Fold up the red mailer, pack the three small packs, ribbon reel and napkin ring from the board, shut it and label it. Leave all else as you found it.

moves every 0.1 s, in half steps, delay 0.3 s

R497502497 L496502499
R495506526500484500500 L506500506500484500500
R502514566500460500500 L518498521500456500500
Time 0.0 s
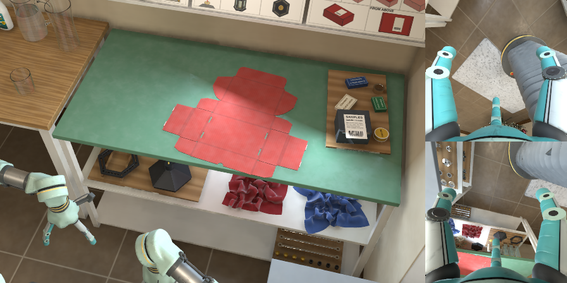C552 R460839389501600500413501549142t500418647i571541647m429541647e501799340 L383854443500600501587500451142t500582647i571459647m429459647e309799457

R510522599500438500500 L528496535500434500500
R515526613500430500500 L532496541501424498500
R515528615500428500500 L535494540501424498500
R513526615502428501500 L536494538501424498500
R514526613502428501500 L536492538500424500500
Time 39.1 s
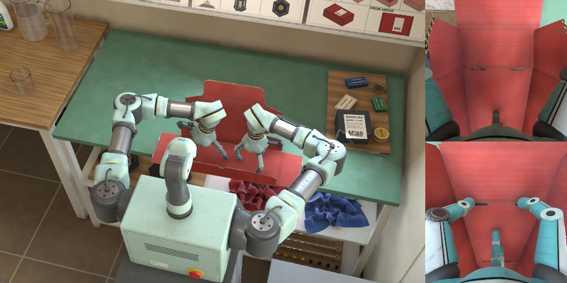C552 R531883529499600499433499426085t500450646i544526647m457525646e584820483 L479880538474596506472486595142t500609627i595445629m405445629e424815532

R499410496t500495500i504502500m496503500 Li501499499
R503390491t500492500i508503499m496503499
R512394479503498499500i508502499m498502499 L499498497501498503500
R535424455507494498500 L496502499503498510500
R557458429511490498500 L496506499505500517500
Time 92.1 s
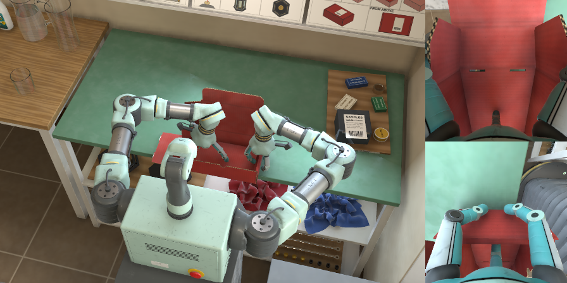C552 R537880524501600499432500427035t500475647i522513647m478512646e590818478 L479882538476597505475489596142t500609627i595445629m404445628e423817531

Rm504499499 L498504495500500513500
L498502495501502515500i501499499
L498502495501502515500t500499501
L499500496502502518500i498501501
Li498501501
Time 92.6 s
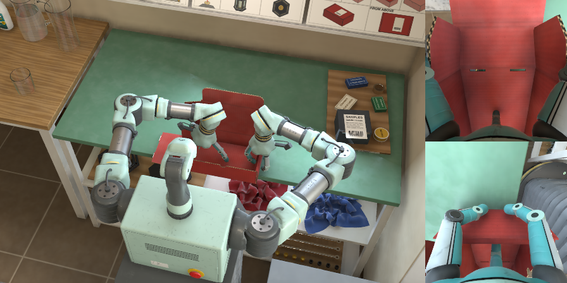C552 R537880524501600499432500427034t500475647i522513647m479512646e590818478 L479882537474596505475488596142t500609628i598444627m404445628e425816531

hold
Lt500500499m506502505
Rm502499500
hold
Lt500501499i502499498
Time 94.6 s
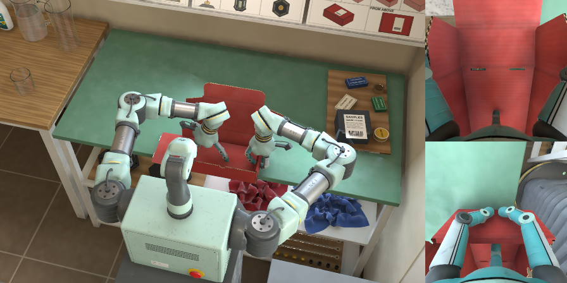C552 R537880524501600499432500427017t500488647i510506647m478512647e590818478 L480880537471595506476487596142t500609627i596444628m405445629e427814531

R501494496507500523500t500506499 Li501500499
R504494495507500534500t500512493i484492490m517491492
R504494495508500537500t500523484i471484477m531482480
R503492497508500537500t500531475i463479463m540477467 Lt500502498m505502504
R503492499511500536500t500528477m534481471
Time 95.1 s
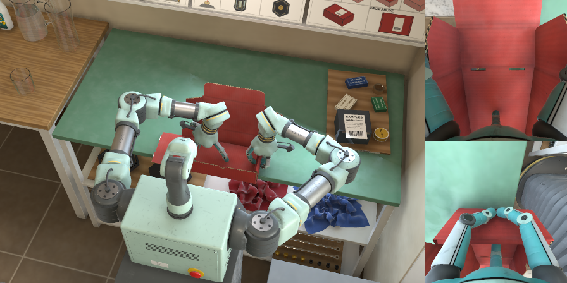C552 R538880523489599502432494427011t500492647i507504646m479512647e594821473 L480880537471595506476487596142t500609627i596445628m405444629e427814531

R503490499511500536500i465481465
R503488499511500536500m534481471
R502488501508500526500 Li501499499
Rt500527479i465481465m536480469
Lt500503497m504503504
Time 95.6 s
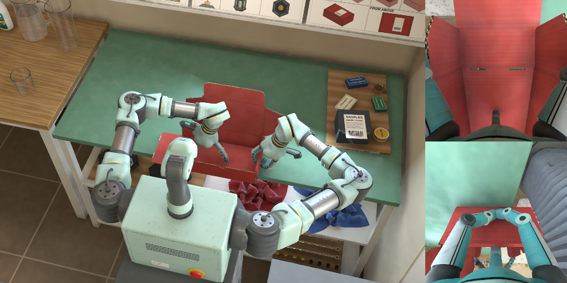C552 R538880523462592508436481426005t500495645i506502645m483509646e602829461 L480880537471595506475487596142t500608628i596445628m405445629e427814531

Li499500501
hold
Li499501501
Lt500504496i499501501m504502504
Li499501501
R494496500499500491500 Li499501501
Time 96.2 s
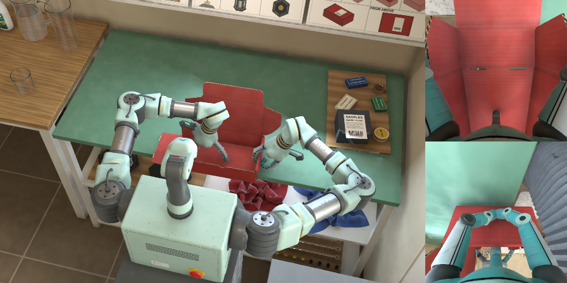C552 R538879523458590510437479426005t500495645i506502645m482509647e602830459 L479880537471596505475487596142t500608628i596444628m404445628e427814531

R494500500495500479500 Lt500505495i499501501m504502504
R491504501492500468500
R491508501491500465500
R491514501492502463500 Lt500506495
R492520499490502463500m534481470
R492526499490500461500m533481471 Lt500506494
R494532500490500463500m533482472
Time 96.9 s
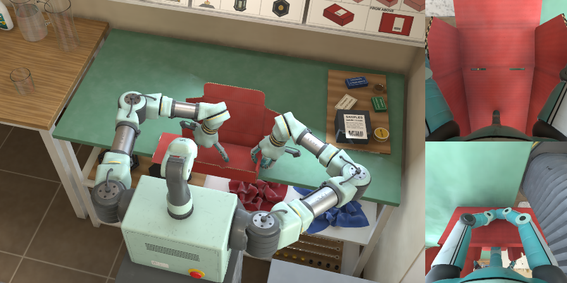C552 R538880523477597505434488426003t500495644i505503645m484508645e597824469 L479880537470595506476486596142t500608628i595445629m404445628e428814531

R496532499493500472500m532482474
Lm505501504
R499530497m531482476
Ri466480466
Lm506501504
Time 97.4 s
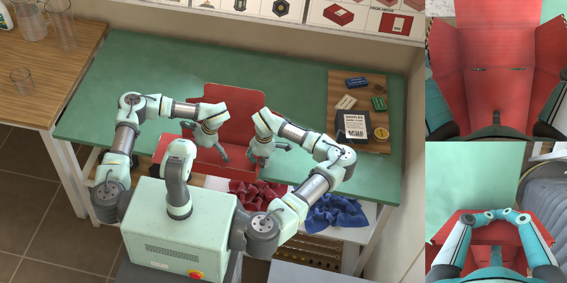C552 R537880523503600500432502427002t500495644i505503644m486508642e589818478 L479880537470595506476486596142t500609628i595445629m404445628e428814531

hold
Lt500506494m506500504
hold
R499534497 Lt500506493m505500503
R499540497 Li500499499
hold
Li501499499
Lm504499503
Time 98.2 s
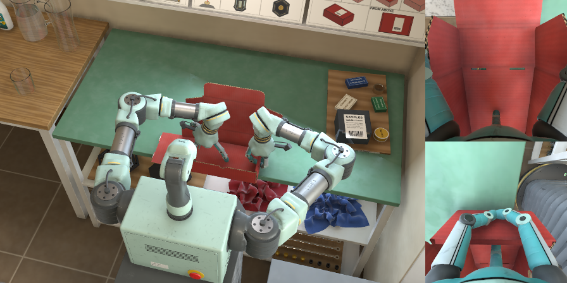C552 R537880523503600500432502427002t500496644i505503644m486508642e589818479 L480880537470595506475486596142t500608627i595445629m405445629e428814531

hold
Li501499499
L497508497501502509500m505500503
Rm530482477 L497508497m505500503
R499532497t500518486i473484476m525485484 Li499501500
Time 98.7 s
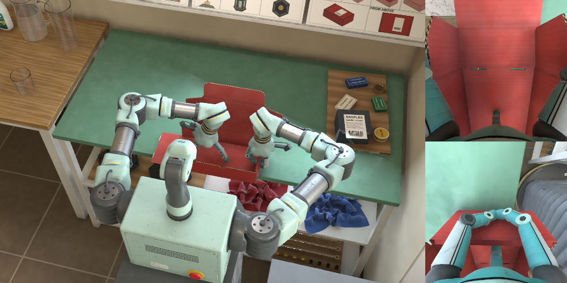C552 R537881523503600501432502427002t500496644i505503644m486508642e589818479 L479880537470595506475486596142t500608627i596444628m404445628e428814531

R499524497496500499500t500501497i492495493m511493497 Lt500507493i499501501
R499518497496500501500t500487502i509505501m498501504
R501510498497500501500t500485503i512508502m496503505
R501498498499500502500t500485503i511508503m496503504 L495510496499502508500t500507493
R501482496i508506503m497502503 L493510495500502506500
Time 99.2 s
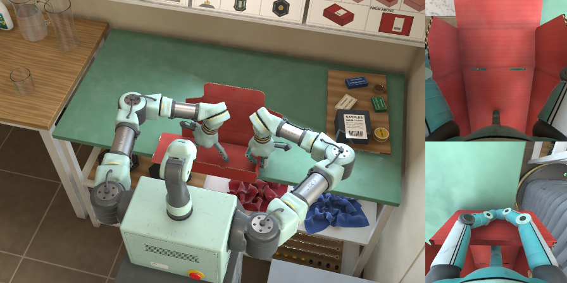C552 R537881523502600500432502427004t500493644i506502644m486507643e589818478 L479880537470595506475486596142t500608627i594445629m405445629e428814531

Rt500498501i503502501m499501501 L493512495498502506500
R499490496500500500500t500502500m501500499 L493512495i501500500
Rm501499499 L493512495498500506500m503501503
Lt500507493
Rt500501500
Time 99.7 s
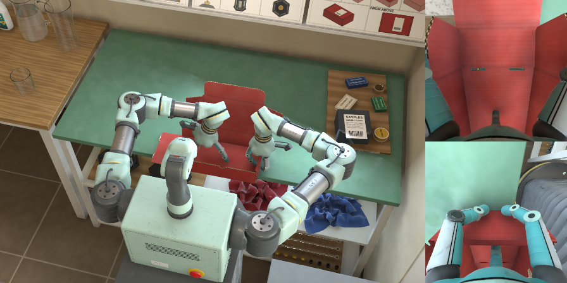C552 R537880523501600500432500427027t500477647i518510647m482511648e590818478 L480881538471596505476487596142t500609627i596445628m405444629e427814531

L495512496498502506500i497502502
Li497502503
Li497502503m503502503
Li498502502
R500482500t500493500i506504500m494504500 Lt500507494
R500446500t500490500i509505500m492505500
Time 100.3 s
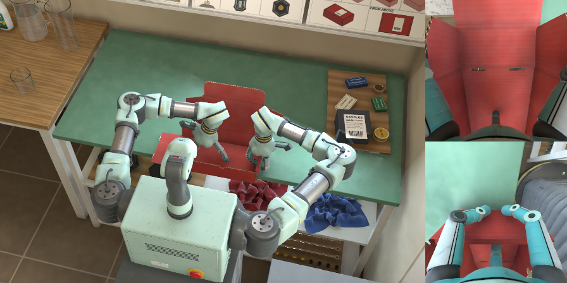C552 R537880523501600499432500427024t500480647i517510647m482510647e590818478 L479881538471596505476488596142t500609627i596444628m405444628e427815531

R495414502 Li498501501
R484402503
R475426504i502501500 Lt500504495
R468470506 Li501499499
R470510507 L495512496t500503495i502499498m504501503
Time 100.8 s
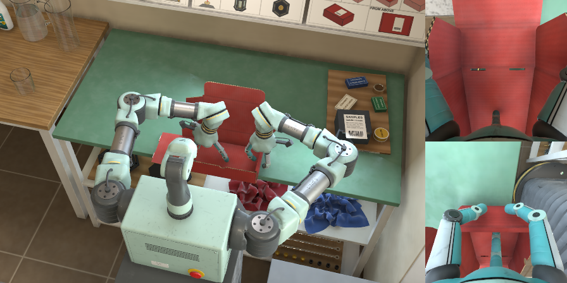C552 R537870523501600500432500427042t500471647i525514647m475514647e590810478 L479881538471596505476488596142t500611626i594446630m404445628e427814531

R482530504 Lt500504495i503499497
R491530501 Lt500504495i503499498
R496526499 Li503498497
Ri499500501 Li503498497
Ri500501501m501499499
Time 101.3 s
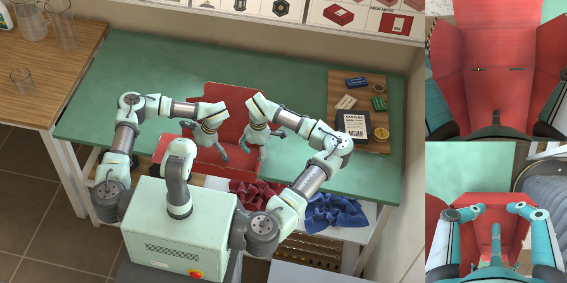C552 R532865524501600500431501427044t500470646i527515646m474515647e586809482 L479881537471596505476488596142t500609627i593447630m405445629e427815531

Rt500505499i493497499m508496497 Li502499498
Rt500510497i487493496m514492494 Lt500505495
Rt500515494i480489492m519489491 Li502498498
Rt500514495i483490493m514492493 Lm503500502
Rt500495503i509505504m488507505
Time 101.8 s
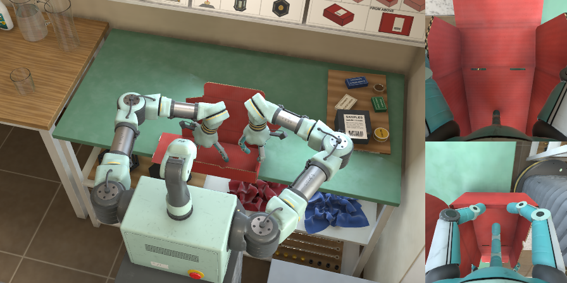C552 R532865524502600500431501427041t500470646i527515645m478513645e586809482 L479881537471596505475488596142t500609627i596445628m405445629e427815531

Rt500487507 Li499500500
Rt500482508 Lt500504495i498501501
Rt500482507i512506504 Li498501501
Rt500482507i512505504
R503508497499498502500t500476506i516507504m495503500 Lt500505495
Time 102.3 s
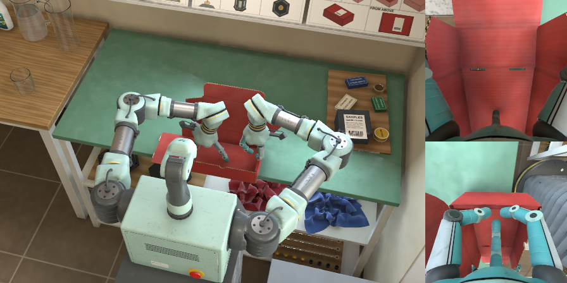C552 R532866525502600501432502427028t500480642i517511643m479513646e586809482 L479881537472596505476488596142t500609627i596444628m405445629e427815531

R505478491504492501500t500465504i525512503m489506500 Li503499498
R508450484508480501500t500453500i535517500m482510500 Li503499497m503499502
R504440476518464502500t500461496i532517498m479512500 Li503499497
R495446471527452501500t500491498i513508499 Lm503500502
R493460470532446500500t500507501i501501500
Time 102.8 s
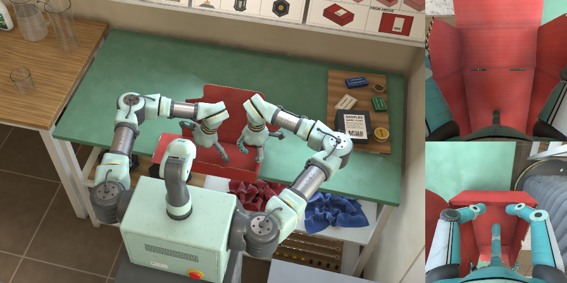C552 R532864524502600502434503425066t500453648i534520647m469518647e588807480 L479881537471596505475488596142t500608627i595445629m404445628e427815531

R493466472532444499500t500513502i495498501
R495468473532444499500t500508501m498501500 Li503498497m503501502
R495468477530446498500
R500468494525452496500 Li504498497m503501502
R505468515520458492500
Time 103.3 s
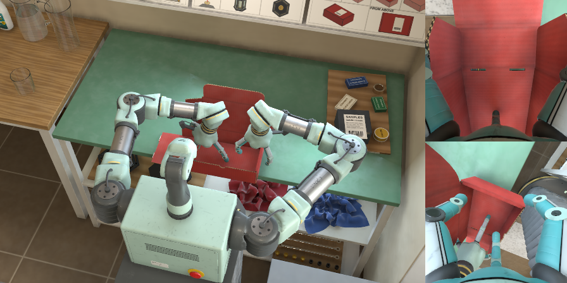C552 R531853518497597524467521408102t500440647i552530647m451528647e596802472 L479881537471596505475488596142t500608627i594446629m405444628e427815531

R510470533518462490500i499500500 Li501500499
R511472546516468491500 Li498501501
R515478560511478493500 Li497502502m502501502
R517486574
R518494581 Lm502501501
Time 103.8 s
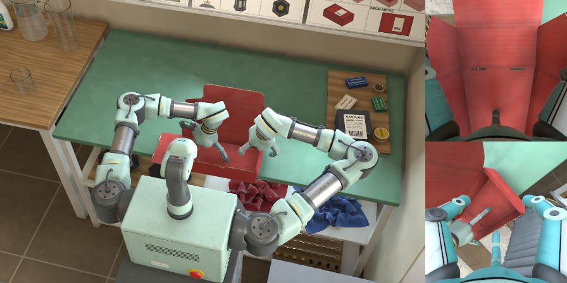C552 R532846521490592539503539408101t500442647i551529647m450529647e600800466 L479881537472596505475488596142t500608627i599443626m405445629e426815531

R518502581
R519512579
R518522576 Li502498497
R517532574 Li503498497m501500501
R513530560t500497500
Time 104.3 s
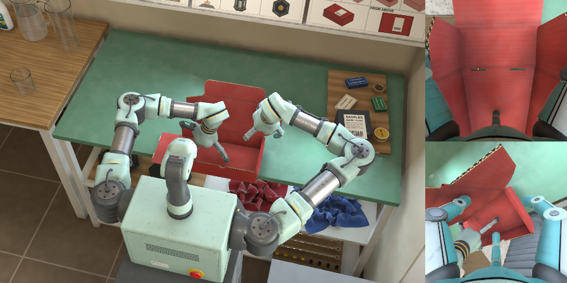C552 R536845538489591541510542410100t500443647i551530647m450529647e596800471 L480881537472596505476488596142t500608627i594446630m405445629e427815531

R502508518t500496499 Li504497496
R491484476 Lm502500501
R486468449t500496499
R484472443496508501500
R480494448484530503500t500497500
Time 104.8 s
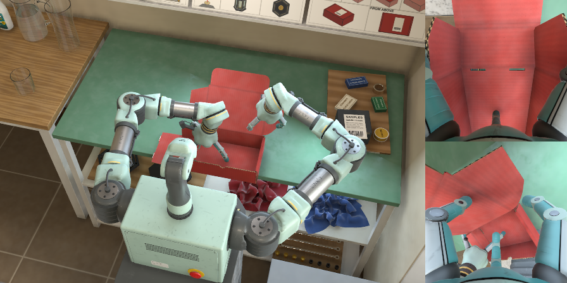C552 R539850549489591541510542410100t500443647i551530647m450529647e594803474 L479881538471596505476488596142t500608627i596444628m404444628e427815531

R476516453473550505500
R475532457466562505500 Li501500499
R475534457465566505500t500500501 Lm501500501
R477534458465568505500t500502501
R477534458465568505500
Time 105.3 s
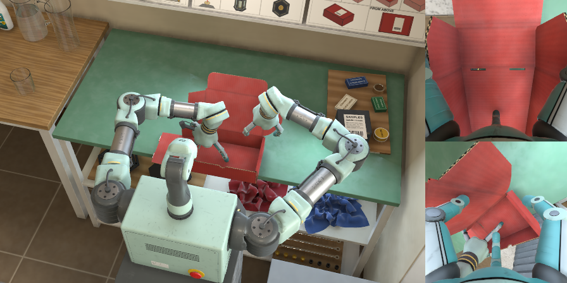C552 R535848538495594533490533406102t500440646i551530647m450529647e592800475 L479881537472596505475488596142t500608627i596444628m405445629e426815531

R477534458465566505500t500502500 Li501500499
R480530461469558504500 Lt500506495
R488518475480538503500
Li501500499
R499500497 Lt500504496m503501502
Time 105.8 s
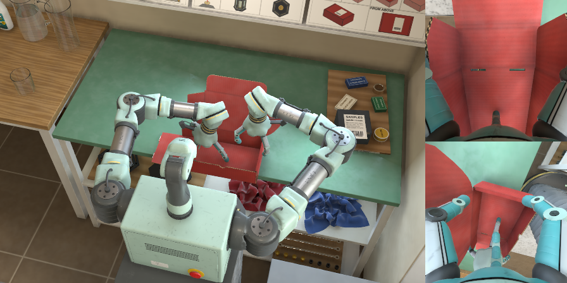C552 R530857527502600506441506420101t500441647i550530647m450529647e585803482 L479881537471596505476488596142t500608627i596444628m404444628e427815531

hold
Lt500503496i501500499m503501502
L495506496
L495490496i501500499
L495468496t500503496
L494436498i501500499
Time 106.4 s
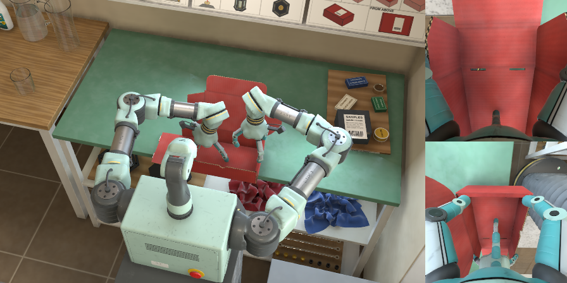C552 R529859525501600500432500427101t500442647i550530647m450529647e585805483 L479881537472596505475488596142t500609627i595445629m405445629e427815531

L494410498t500503497m499499499
L492398497t500504496i501499499m497499498
R492498497 L487400495501500498500t500495505i494503504m506504504
R478504503 L474410489501504485500t500489510i488506509m511507509
R461512508 L459424484500506475500
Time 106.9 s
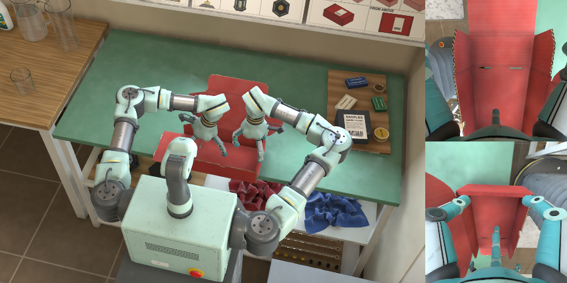C552 R530859525501600500432500427101t500442647i550530647m450529647e585804483 L478867537469595504476488596142t500607628i595446629m406445630e427804531

R452522511 L445444476499508466500t500487510i490506508m510506508
R454534509 L442456473499508461500t500486509i492505506m509505506
R470556507 L440464471499508460500t500487508i488507509m513507508e377538482
R486574504 L446470473500508464500t500489505i488507507m512507506e387540477
R496586501500500500500 L457486477502506477500t500492502i489507505m510506504e420534480
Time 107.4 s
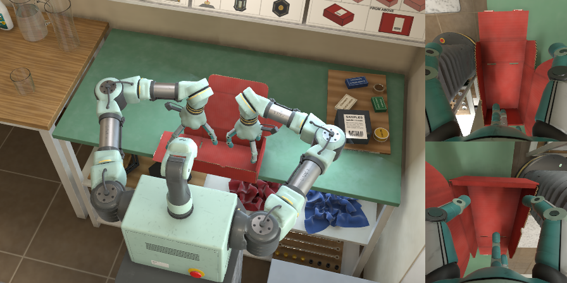C552 R522863527501600500432500427101t500442647i550530647m450529647e579807487 L470851534489599506479492597142t500592641i582453639m419453640e407798530

R500582500 L468502482503504491500t500493501i488507502m508505502
R503568499 L476512485504502499500i490506501m512507501
R503552499 L477514486504502501500t500497500i489506500m511507500
R501542498 L476514485504502501500t500496500i490506500m511506500
R499536497 L476514485504504501500t500490500i490506500m510506500
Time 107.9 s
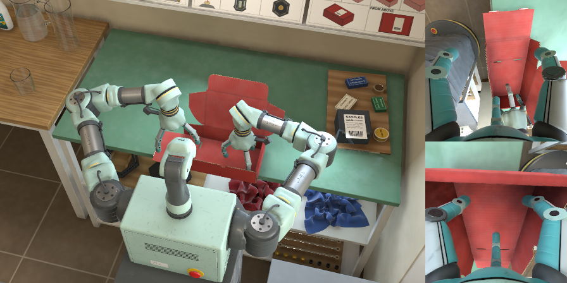C552 R520881528501600499432500427101t500442647i550530647m450529647e577819488 L461849529506600508482493598135t500577647i564463647m435462647e389805526

R501534496 L475514487506504502500t500490500i496502500m505503500
L476516490t500490500i496502500m505503500
Rt500501500i499500501m498501501 L475516491504502501500t500492500i497501500m502501500
Ri498500501 L476516490504502499500t500495500i498501500m502501500
Ri498500502m497500502 L476516490506502500500t500492501i484509500m516509500
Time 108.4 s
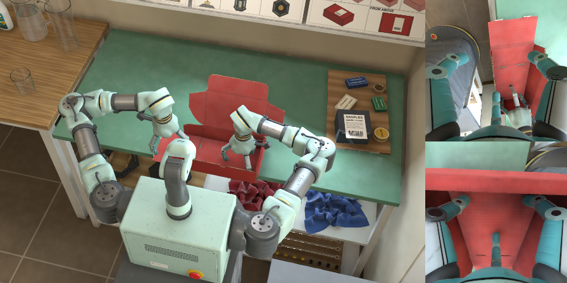C552 R520884528500600500432500427100t500441647i551529646m451529646e577822488 L455852526505599512485489598109t500566647i553469647m448470646e383807524

R502532494i498499502 L477514488506502502500t500499500i499501500m501500500
Rm496500502 L477514488504504501500t500496500i494504500m505503500
Ri497499502m496500502 L477514488504504501500t500500499i506496500m493496500
L476514490504504501500m495497500
Ri497499502m495500502 L476514490506502502500
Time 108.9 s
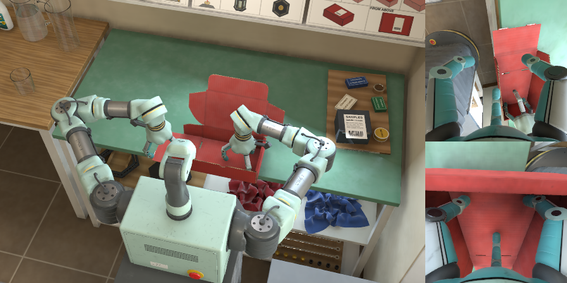C552 R520884528499600500432499427100t500442646i551529646m451529646e577822488 L449856523505599515486485598093t500559647i546474647m455474647e378809521

L477514488506502502500
L479514488504502499500
Rt500501501i496499502m494501502 L486508493502502501500
hold
Rt500502501
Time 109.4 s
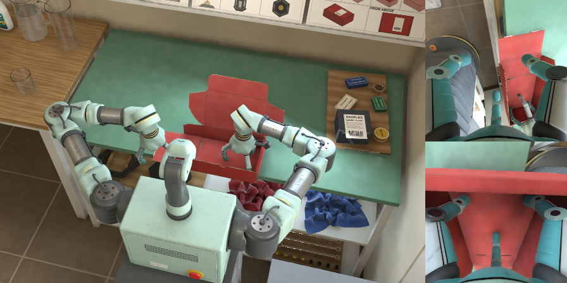C552 R520884528499600499432499427100t500441646i551529646m451529646e577822488 L443860521505598519489481598099t500558646i549471647m450471647e372811517

Ri496499502m493501501 L504498501500500500500
hold
Rm492501501 L501508503
Ri496499502 L503540510500502500500
Rt500502500 L503570516
L507588522500504500500
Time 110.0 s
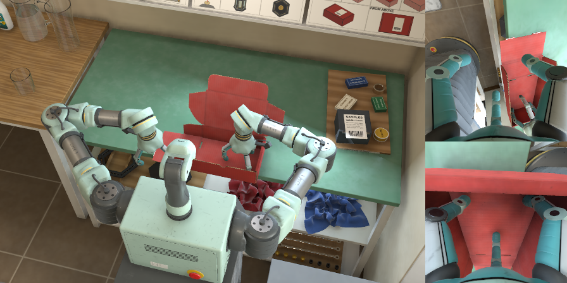C552 R520883528499600500432499427100t500442647i551529647m451529647e577822488 L443860521505598520489481598099t500558646i549471647m450471647e371811517

Ri495498502m491501501 L509584529
L516564544501502498500
Rt500502499i495498501 L523540557498500495500
Rm490502500 L530518566492498493500
L538506566485494495500
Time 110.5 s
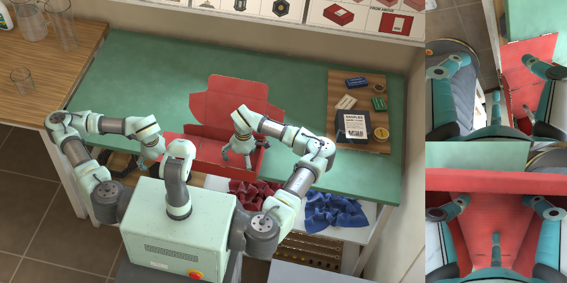C552 R520883528499600499432499427100t500442647i551529647m451529647e577822488 L444876525505598519491481598099t500558646i550471647m450471647e372821516

L552500556479486499500
L562496541477480507500m499502500
Rt500500501 L572494519477478511500
Rm490503501 L575492499483480513500
L574494481490486509500
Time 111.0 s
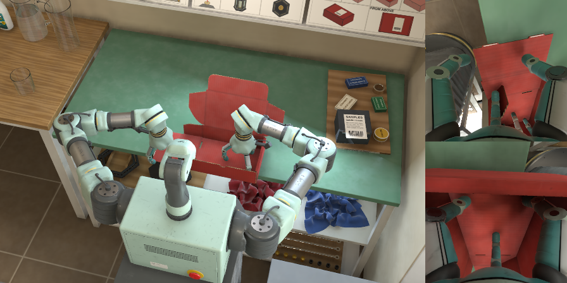C552 R520884528499600499432498427099t500443646i550529646m451528646e577822488 L452880539507599509485492599099t500558646i550471647m451470647e382824522

L571498466m498501499
Rm489503500 L561500452
Rt500499500 L550502441m498499499
L533502442
L519502452m499498500
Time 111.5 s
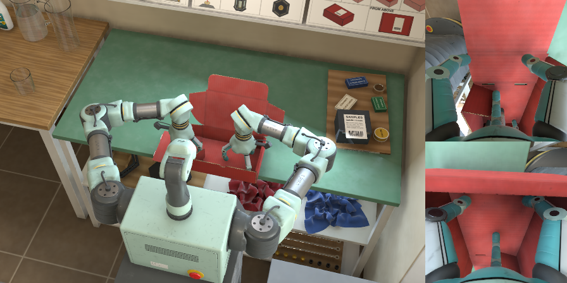C552 R520884528499600499432499427099t500443647i550529646m450528647e577822488 L469880536500600499475501597099t500558646i550471647m450473647e401824528

Rt500498500m489504500 L506500470
L496500501
L478498545m500498500
Rt500498501 L454496577m501498501
Rm488504500 L424496579
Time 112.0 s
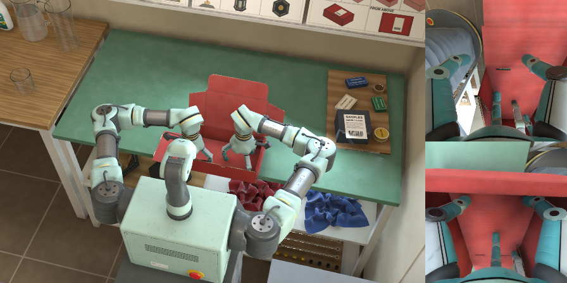C552 R520884528499600499432499427099t500443646i550529646m450528647e577822488 L475880525500600500475500597100t500558646i550471647m449472646e405825529

Rt500497501 L402496563m501500500
L392494553m501501500
Rt500497500 L395490557
Rm488505500 L407486571
Ri496498502 L426486591
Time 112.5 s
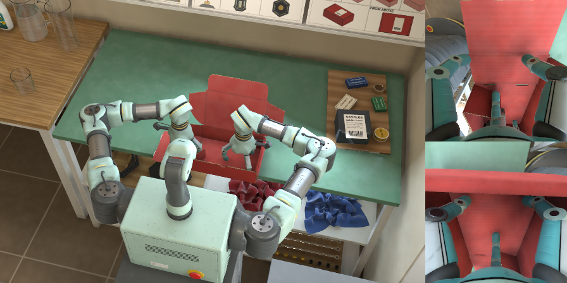C552 R520883528500600500432499427099t500443647i550529646m450528647e577822488 L460879540500600499475501597100t500558646i550471647m449470647e389822525

Rt500497500 L456484608
L487486616
Rt500496499i496498501 L517490610
Rm487506499 L536498591
L552510558
